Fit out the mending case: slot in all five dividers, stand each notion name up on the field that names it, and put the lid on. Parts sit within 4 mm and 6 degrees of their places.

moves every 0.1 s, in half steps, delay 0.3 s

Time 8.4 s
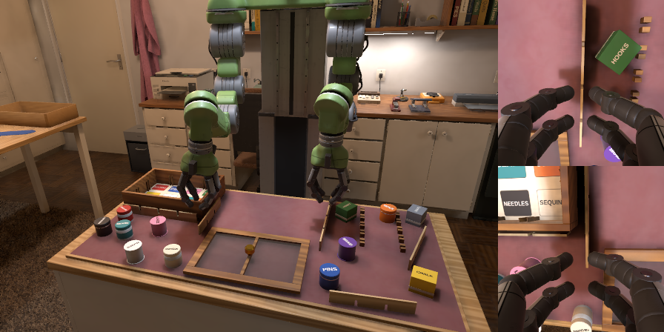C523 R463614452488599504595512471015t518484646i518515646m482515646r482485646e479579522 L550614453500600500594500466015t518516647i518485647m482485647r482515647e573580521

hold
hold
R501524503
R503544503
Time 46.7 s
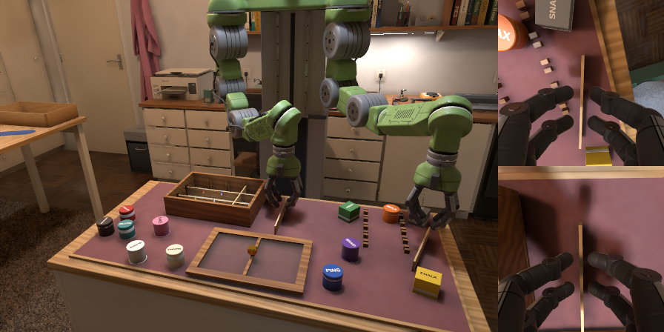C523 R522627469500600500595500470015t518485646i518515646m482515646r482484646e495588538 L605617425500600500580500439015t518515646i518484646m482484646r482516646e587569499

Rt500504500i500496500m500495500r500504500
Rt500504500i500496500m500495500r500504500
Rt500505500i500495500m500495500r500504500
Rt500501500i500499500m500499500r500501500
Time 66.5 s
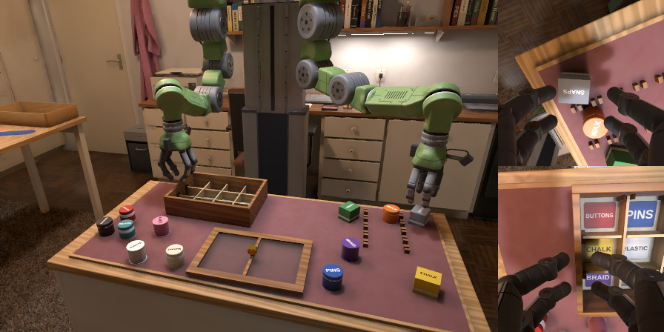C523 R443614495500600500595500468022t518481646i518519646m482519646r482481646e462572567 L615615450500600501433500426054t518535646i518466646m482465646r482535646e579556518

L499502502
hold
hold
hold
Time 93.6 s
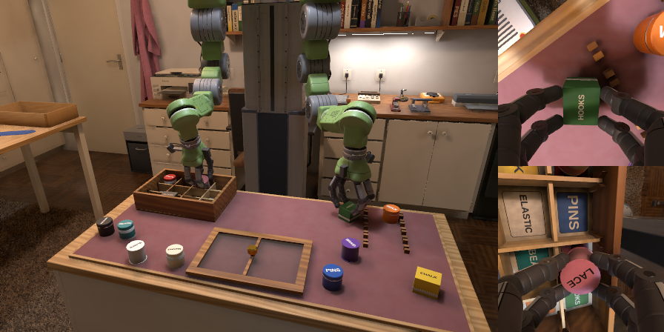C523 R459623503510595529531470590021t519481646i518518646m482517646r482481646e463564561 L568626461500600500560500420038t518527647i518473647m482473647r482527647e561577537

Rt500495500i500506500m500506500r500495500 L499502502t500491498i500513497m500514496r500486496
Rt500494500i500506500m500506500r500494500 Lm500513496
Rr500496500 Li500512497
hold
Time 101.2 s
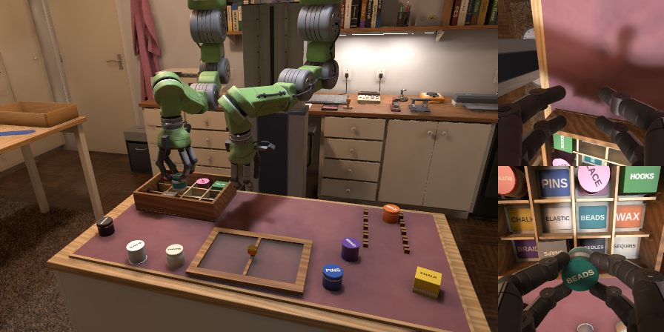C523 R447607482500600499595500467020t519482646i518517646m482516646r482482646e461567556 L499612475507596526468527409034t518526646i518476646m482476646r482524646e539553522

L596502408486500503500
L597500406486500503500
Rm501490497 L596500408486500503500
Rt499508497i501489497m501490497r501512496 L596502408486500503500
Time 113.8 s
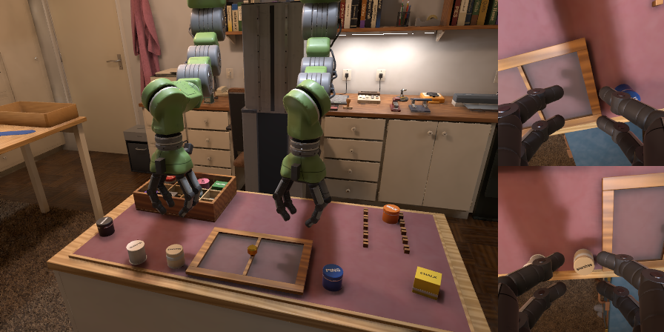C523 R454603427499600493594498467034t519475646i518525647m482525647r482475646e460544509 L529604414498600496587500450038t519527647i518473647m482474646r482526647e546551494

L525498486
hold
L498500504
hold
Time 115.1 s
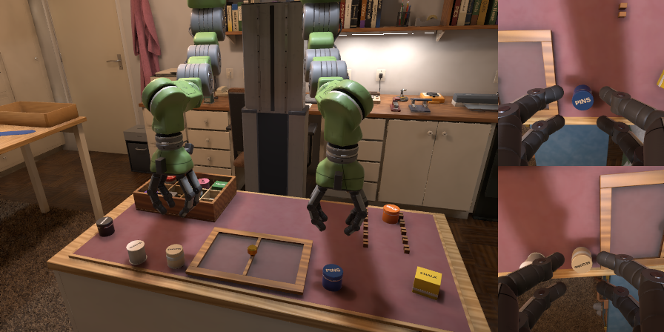C523 R454603427500600492594498467034t519475646i518525647m482525647r482475646e460544509 L543603404500600501594500467038t519527647i518473647m482474646r482526647e552542482

B511499500
B521499501
B526498501
B524498501
B514499501
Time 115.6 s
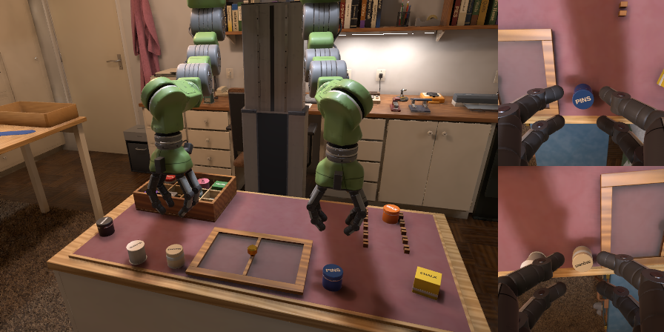C523 R454602426499600492594498467034t519475646i518525647m482525647r482475646e460544508 L543602404500600500594500467038t519527647i518473647m482474646r482526647e551542480

hold
hold
hold
hold
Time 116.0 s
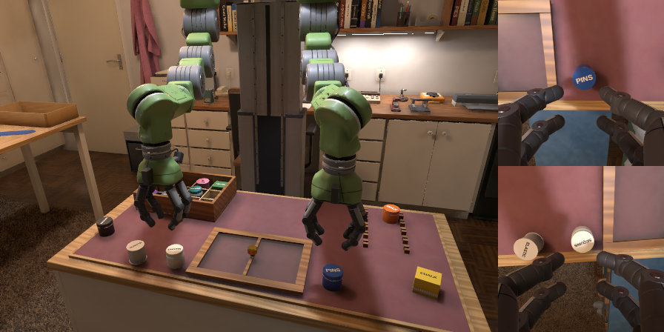C523 R450604414500600493594498467034t519475646i518525647m482525647r482475646e456544499 L539604392500600501595500467038t519527647i518473647m482474646r482526647e548542471

hold
hold
hold
hold
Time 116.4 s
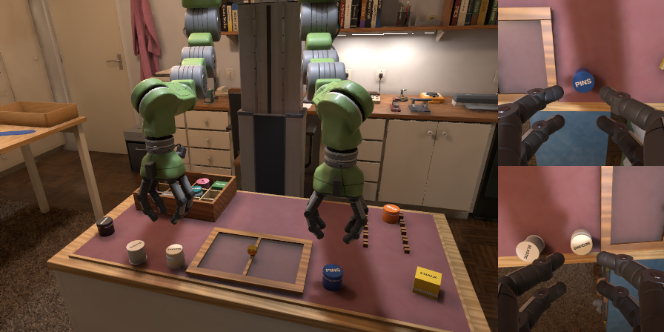C523 R451602418499600492595498467034t519475646i518525647m482525647r482475646e457544499 L541602396499600500595500468038t519527647i518473647m482474646r482526647e548542472

hold
hold
R500500506 L500500506
R497514501e499502493 L499516502e499506493
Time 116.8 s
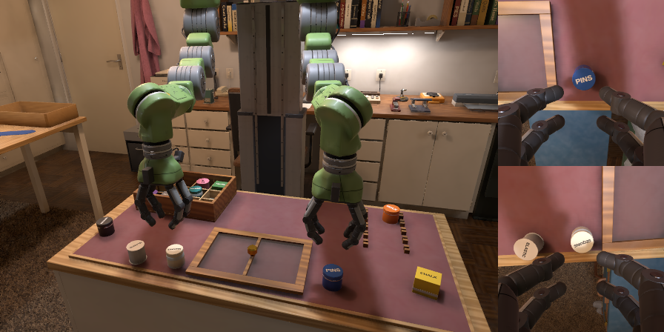C523 R450604416500600493594498467034t519475646i518525647m482525647r482475646e456544499 L539603394500600501595500467038t519527647i518473647m482474646r482526647e548542472

R497534501e498522495 L498532499e499522493
R499548502e500534496 L497546501e498534495
R499546502e500536496 L499544502e498536495
R500536504e500534496 L500536504e500534496
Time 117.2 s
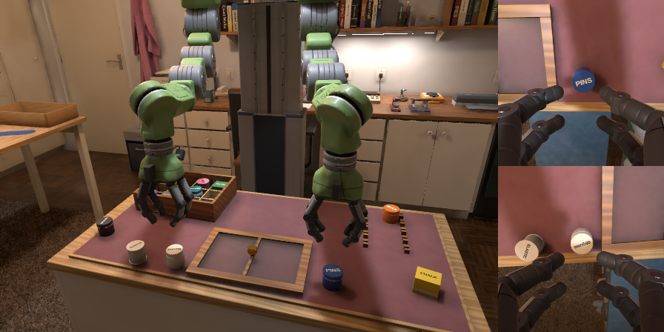C523 R451604417499600492594498467034t519475646i518525647m482525647r482475646e456545499 L540604395500600500595500467038t519527647i518473647m482474646r482526647e548543472

R500520506e500520496 L500520504e500520496
hold
hold
hold
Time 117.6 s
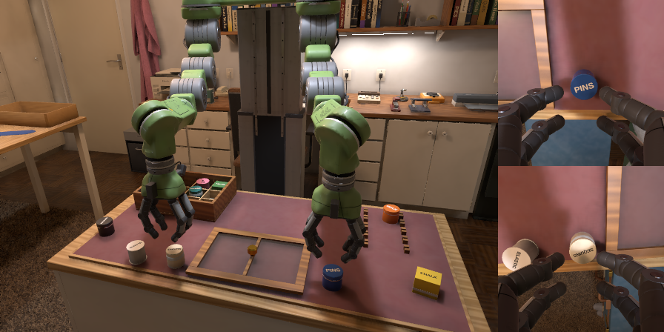C523 R451613416500600492594498467034t519475646i518525647m482525647r482475646e456554499 L540613394500600501595500467038t519527647i518473647m482474646r482526647e548552472

L498502504
hold
R501512503
R505526504503500499500
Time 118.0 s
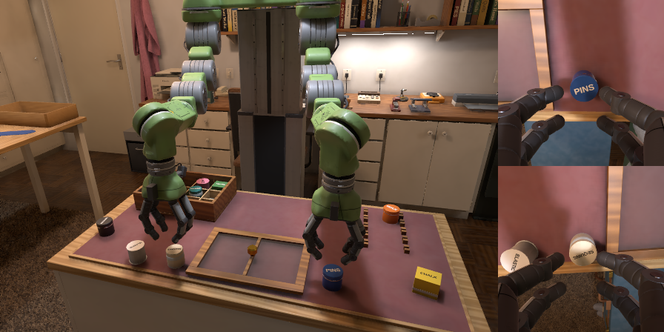C523 R451614417500600492594498467034t519475646i518525647m482525647r482475646e456555499 L540614394500600500595500467038t519527647i518473647m482474646r482526647e548553472

R506538507504500500500
R505540504
R503538503502500501500
R501530503i500499500
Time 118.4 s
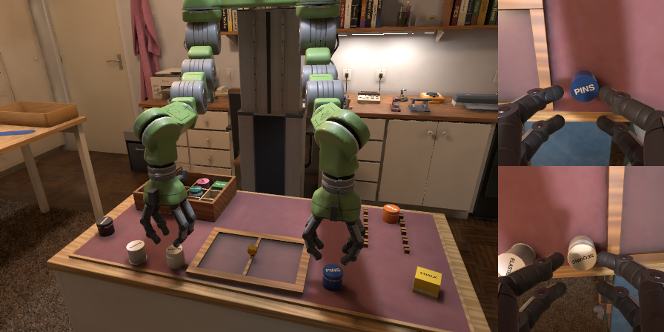C523 R451617417500600494594498467034t519475646i518525647m482525647r482475646e457555499 L540614395500600501595500467038t519527647i518473647m482474646r482526647e548553472

R500522504t500504500i500495500m500495500r500504500
R500514506
R498506504t500504500i500495500m500495500r500504500
Rt500504500i500495500m500495500r500504500
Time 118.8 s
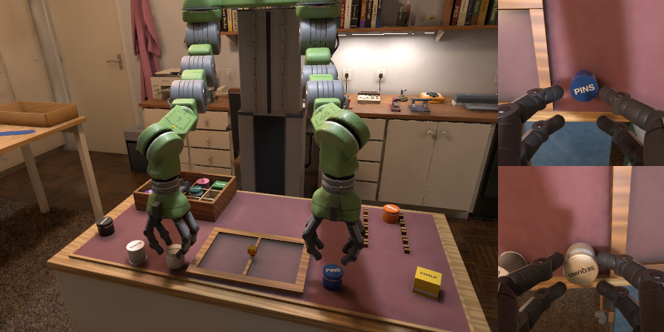C523 R452625417499600495594499467033t519475646i518524647m482525647r482475646e457554497 L540614394500600501595500467038t519527647i518473647m482474646r482526647e548553472

Rt500504500i500494500m500495500r500504500
Rt500499500i500499500m500495500r500504500
Rt500502499i500496498m500497499r500503499
Rt500506498i500491496m500492497r500508497
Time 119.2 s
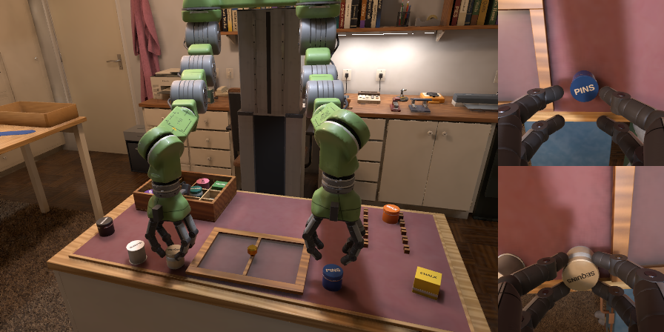C523 R452626417499600495594499467023t519480646i518519647m482519647r482480646e457554497 L540614395500600501595500467038t519527647i518473647m482474646r482526647e548553472

R498496506t500507498i500490496m500491496r500509497
R500490506i500491497
R500470504
R500448504
R501424513499500497500t500506498r500509497
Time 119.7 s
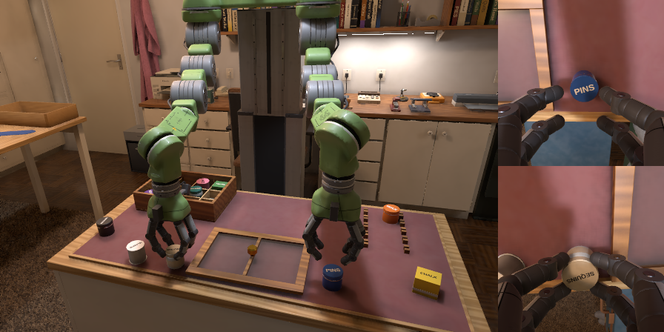C523 R452626417499600495594499467020t519481646i518517646m482517646r482481646e457554497 L540614394500600501595500467038t519527647i518473647m482474646r482526647e548553472

R505410530
R511428558498500495500t499507498i500490497m500491497r500511497
R517464591494500493500t499508497i500489496m500490496r500512496
R521492617493500491500t499509497i500488496m500489496
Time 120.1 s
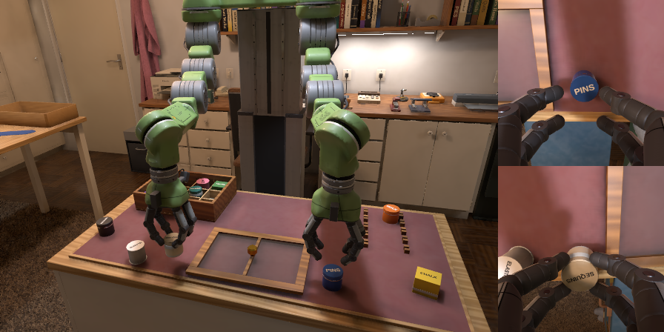C523 R452615417500600495594498467020t519481646i518517646m482517646r482481646e457555499 L540614394500600501595500467038t519527647i518473647m482474646r482526647e548553472

R524500626492500488500
R525504629494500489500t500508497
R523506628494498489500
R523506624494498489500
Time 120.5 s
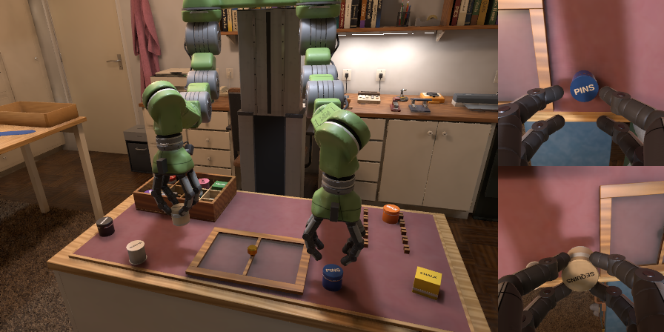C523 R455605434504599490594492467019t519482646i518517646m482517646r482482646e458567515 L540614394500600501595501467038t519527647i518473647m482474646r482526647e548553472

R522508615496500490500
R520516594497500492500
R513532559
R504536528501500498500
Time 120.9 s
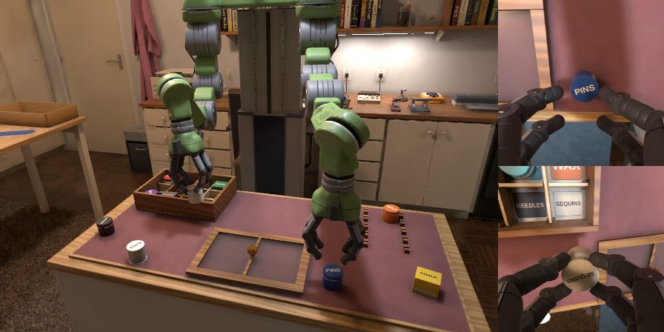C523 R461605460512598482593483469019t519482646i518517646m482517646r482482646e459579540 L540614395500600501595501467038t519527647i518473647m482474646r482526647e548553471

R501524509t500507498i500490497m500491497r500510496
Rt500505498i500492498m500493498r500508497
R501504503
hold
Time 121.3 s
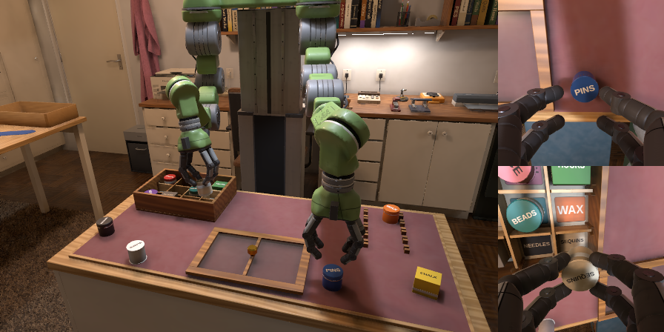C523 R464609474516597480593479469019t519482646i518517646m482517646r482482646e460586554 L540614395500600500595500468038t519527647i518473647m482474646r482526647e548553471

L502506505
L504524506
R499510502 L507538505
R501528503499500497500 L507542503
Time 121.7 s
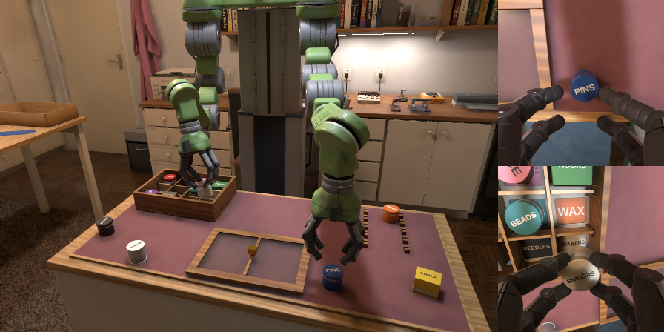C523 R464610474516597481593479469020t519482646i518517647m482517646r482482646e460586555 L540614395500600501595500467038t519527647i518473647m482474646r482526647e548553471

R501544503 L505540504498500499500
R501550503 L502536505
R499544502 L500526504t500494500i500505500m500504500r500495500
R499536502 L499514502
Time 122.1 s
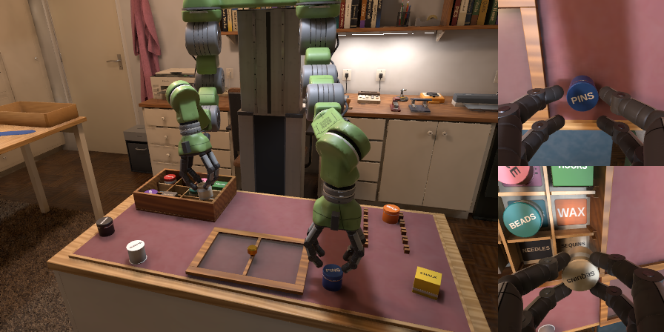C523 R464613474517597480593478469020t519482646i518517647m482517646r482482646e460587555 L541620395500600501595500467038t519527647i518473647m482474646r482526647e549555472

R499524502t500503499i500495498m500496498r500504498 L499506502t500494500i500506500m500504500r500495500
R501512503t500501500i500499500m500499500r500501500 Lt500494500i500506500m500504500r500495500
Rt500499500i500501500m500501500r500499500 Lt500494500i500506500m500504500r500495500
Rt500498500i500501500m500501500r500498500 Lt500499500i500501500m500501500r500499500
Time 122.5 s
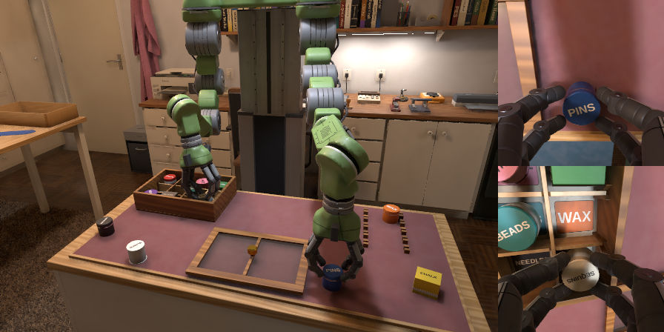C523 R464622474517597480592477469020t519482646i518517647m482517646r482482646e460591558 L541626395500600500595500467030t519522647i518477647m482477646r482523647e549558472

Rt500497500i500502500m500502500r500498500 Lt500496498i500506498m500506498r500494498
R499504502t500496501r500497500 Lt500493497i500511496m500511497r500489496
Rt500496501i500502500m500502500 Lt500490496i500514494m500514495r500486495
Rt500495501m500501499r500499500
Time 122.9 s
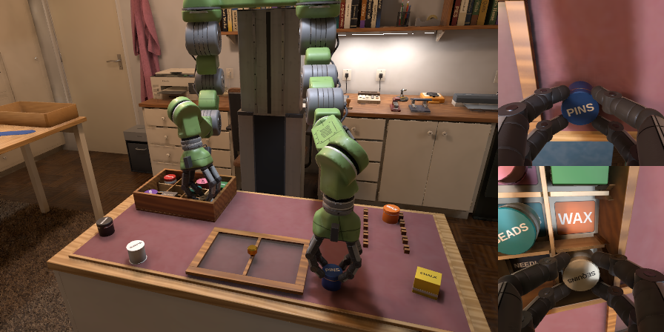C523 R464623474517597480592477469022t519482645i518519647m482519647r482480646e460592558 L541626395500600500595500467023t519518647i518480647m482478647r482520647e549558472

R497500501500500494500 L499498502m500512496
R495490502501500483500t500494502i500503500r500501500 L499492502i500512496
R497486501501500477500i500502500 L499476502
R503490499500500478500t500500501m500501501 L496452505
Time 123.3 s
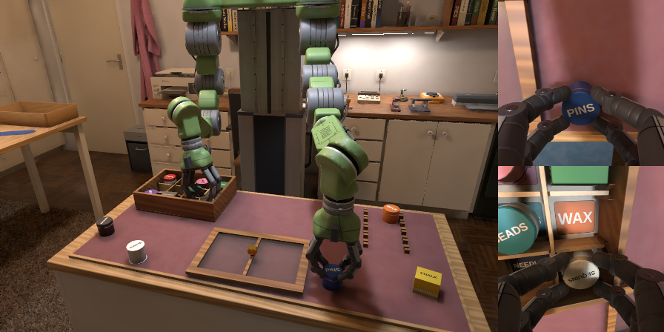C523 R464623474517597480592477469023t519481645i518520647m482521647r482478646e460592558 L541626395500600500595500467020t519517646i518482646m482480646r482519646e549558472

R508498497500500485500i500501500m500502501r500499501 L486432518
R508500497t499502500 L467422545503500499500
R507498499 L444434568
R504492502501500498500 L426462586503500497500
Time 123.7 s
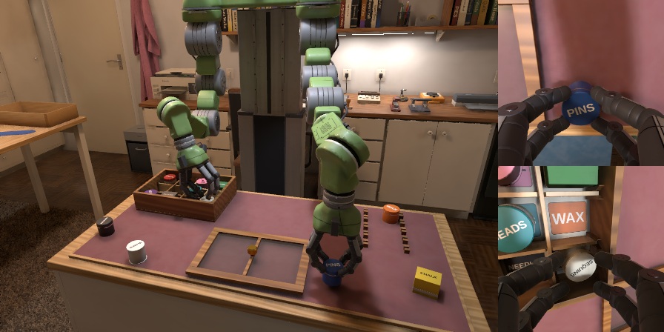C523 R464620473530593481588465469031t519475647i518522647m482521646r482479646e459591556 L541621395500600500595500467020t519517646i518482646m482480646r482519646e549557473

R494482504t500496500i500504500m500504500r500496500 L417490598505498498500
R479470509501500503500e497494492 L413500601e469512565
R455470516502500505500 L413502601505500498500
R423484525505500509500 L415502601505500498500
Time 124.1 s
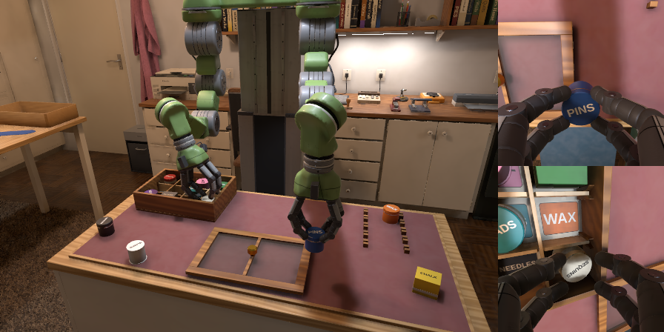C523 R466619473533592481587462469030t518477647i518523647m482523647r482477647e458591555 L531608408501600500595499468020t519517646i518482646m482480646r482519646e544559483

R398498532506500511500 L414504603507500499500
R389502534505498513500 L413504603507498499500
R386502535507498514500 L413504601505498498500
R385502537507500514500 L415504601505500498500
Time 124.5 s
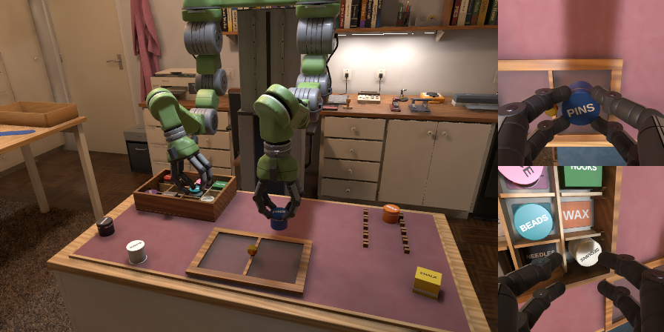C523 R456614476530594483588466468037t518473647i518527647m482526647r482474647e456588554 L513608428502600502595499468020t519517646i518482646m482480646r482519646e538563498

R388502541507500514500 L415502601
R390502548509498515500 L415502601504498500500
R393502556509498515500 L416502600505498498500
R396502563507500516500 L416504600
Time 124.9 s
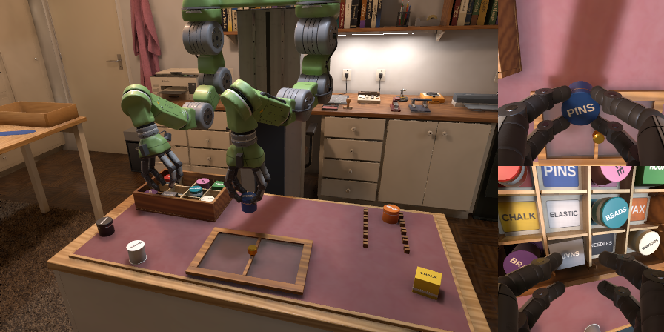C523 R435614482524596487591473468038t518473647i518527647m482527647r482473647e452582555 L497608447504600505595498469020t519517646i518482646m482480646r482519646e534565509

R399502567507500516500 L416502600504500500500
R400502569509498515500 L418502600504500500500
R405502569509498515500 L418502600504498500500
R413502564507498514500 L419504598504498500500
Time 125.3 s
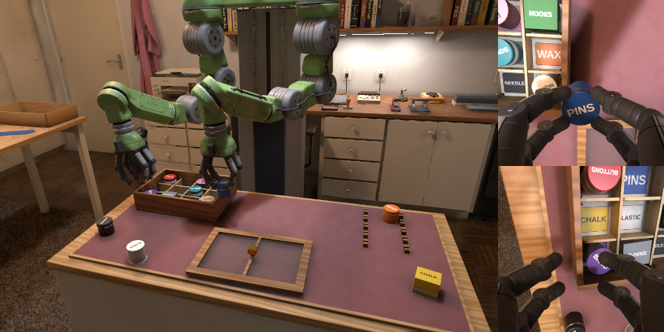C523 R409614494514599492593484467038t518473647i518527647m482527647r482473647e447577555 L477608470506600507595497470020t519517646i518482646m482480646r482519646e528566517

R426502554506500511500 L420504595504500500500
R445502540505500509500 L426508591504500500500
R466500525 L438512578
R487500512 L456518555
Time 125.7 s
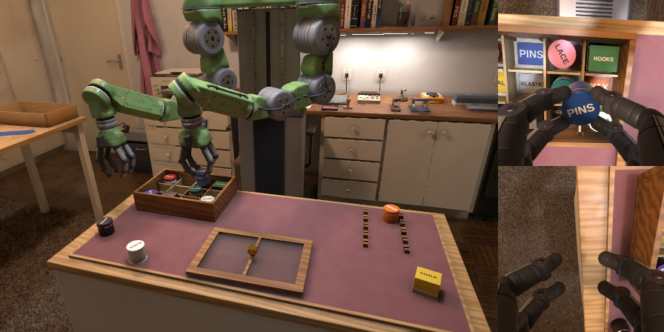C523 R388614509505600498594495468038t518473647i518527647m482527647r482473647e442575557 L459608491507599510595496470020t519517646i518482646m482480646r482519646e519567522

R499500502501500503500 L473518534
hold
Re508464506 L500504504e506456502
Re508462506 L502502501502500501500e510440502
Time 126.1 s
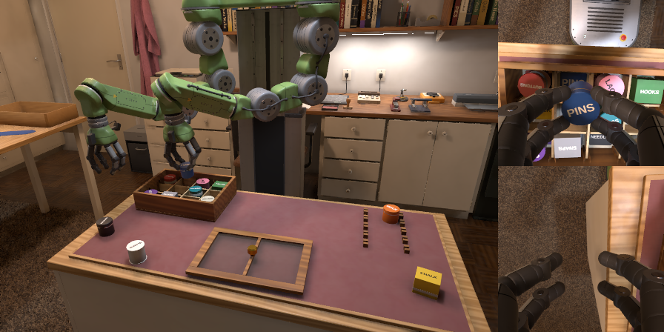C523 R379614514502600500595498468038t518473647i518527647m482527647r482473647e439574557 L445610507508599511595496470020t519517646i518482646m482480646r482519646e511569526

Re508462506
Re508462506
Re508462506
Re508462506
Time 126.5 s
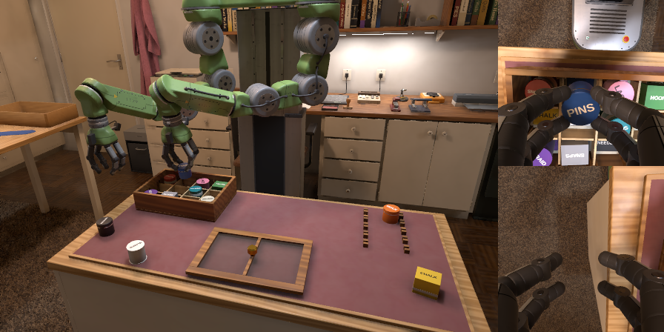C523 R379614514501600500595499467038t518473647i518527647m482527647r482473647e439574557 L443611509507599512595496470020t519517646i518482646m482480646r482519646e511564527

Re508464506
R504500500 L507500499
R507500499 L507500499
L505502498
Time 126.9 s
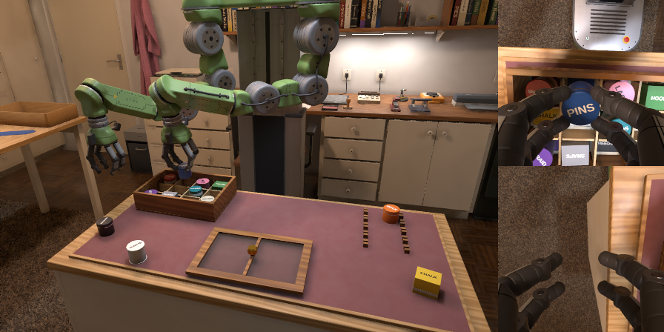C523 R379614514501600500595499467038t518473647i518527647m482527647r482473647e439574557 L443611509507599512595497470020t519517646i518482646m482480646r482519646e511563527

R503502499
Re507464505
Re509462504 Lt499492497i501511496m501512496r501487495
hold
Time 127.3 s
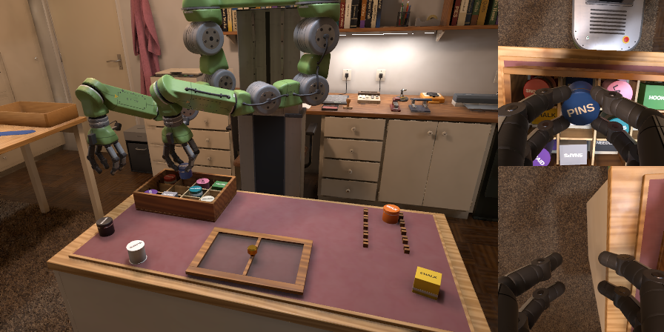C523 R380614514501600500595499467038t518473647i518527647m482527647r482473647e440575557 L444611509507599512595497470020t519517646i518482646m482480646r482519646e511563527

hold
L503516503503504503500
L503532503504508506500
L504546502505506504500
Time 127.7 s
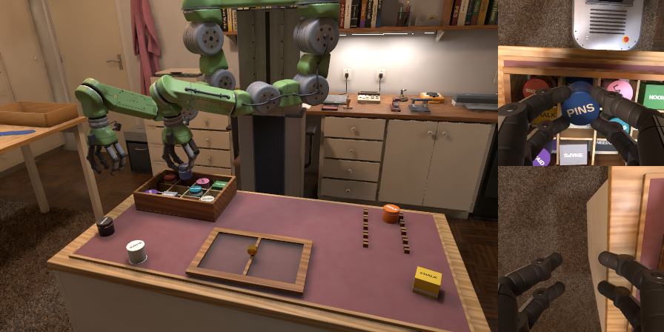C523 R380614514501600500595499467038t518473647i518527647m482527647r482473647e439575557 L444611509507599512595497470020t519517646i518482646m482480646r482519646e511563527

L502550501
L501544503
L501534503499500502500t500494498i501509498m501509497r501490497
L502518501t500498499i500503499m500503499r500497499
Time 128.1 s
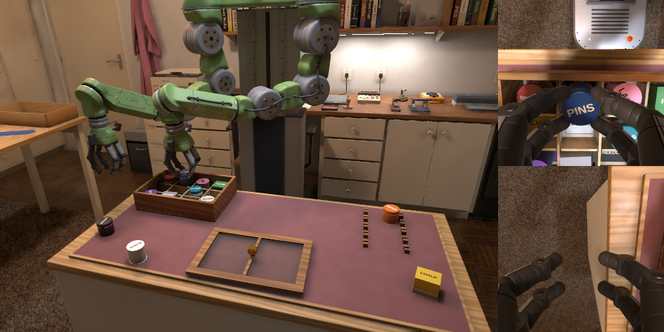C523 R380614514501600500595499467038t518473647i518527647m482527647r482473647e439575557 L444618509506599515594500467020t519517646i518482646m482480646r482519646e513567527

L504506502t500501500i500499500m500499500r500501500
Lt500501500m500499500r500501500
Lt500502500i500499500m500499500r500502500
Lt500502500i500498500m500498500r500502500
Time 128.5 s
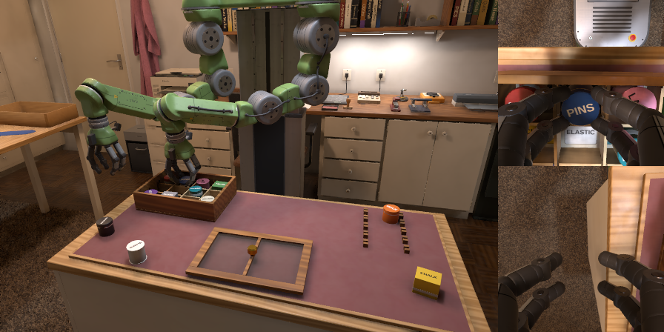C523 R380614514501600500595499467038t518473647i518527647m482527647r482473647e439575557 L444624509505599515594500467021t519518646i518481647m482480646r482520646e513571527

Lt500506500i500495500m500495500r500505500
Lt499506500i500494500m500494500r500505500
Lt499507500i500494500m500496500r500503500
Li500494500m500500501
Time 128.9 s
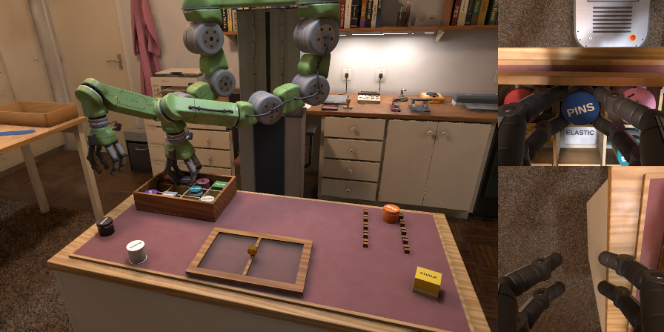C523 R380614514501600500595499467038t518473647i518527647m482527647r482473647e439575557 L444624509505599515594500467026t519520646i518479647m482477646r482522646e513571527

R505500498 Lt500507501i500494500
R515500480e501492492 L502498501i500494501
R527502455499500502500e502488484 L504488500500502500500t500508502i500493501m500500499r500501500e498494499
R540502428 L512466496500504500500t500508502m500499500
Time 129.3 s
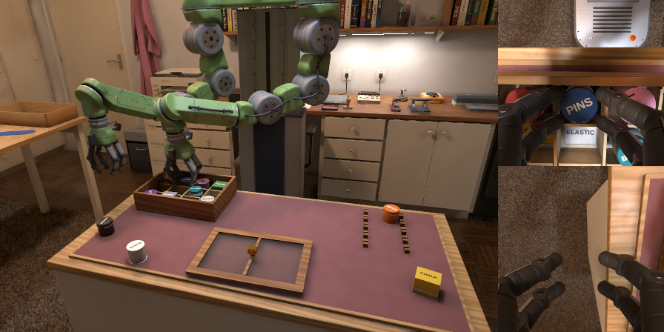C523 R380614514501600500595499467038t518473647i518527647m482527647r482473647e439575557 L444624509505599515594500467031t518523645i518476646m482473647r482526646e513571527

R551502406 L524450488499506502500t500500501i500500501
R557500394497500501500 L556458469498516504500t500497499i500503500
R560500391 L588478449498526504500t500496499i500504500
R563500389 L607492440498530504500
